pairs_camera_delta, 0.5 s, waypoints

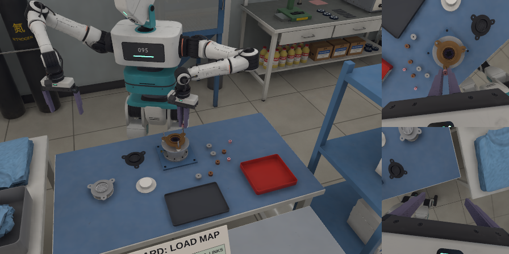R -575 -78 1423, 0 77 63, -99 -8 10, 128. L -35 -12 1442, 0 78 63, -93 -23 29, 15. Base. Camera 1068, 0 -77 -63

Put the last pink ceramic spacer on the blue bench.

R: position x=+0 y=+0 z=+0 | L: position x=+111 y=+45 z=-84 rotation rx=+0.2 ry=-22.3 rz=-18.6 grip=-15 | base forward=+0 left=+0 turn_left=+0.0
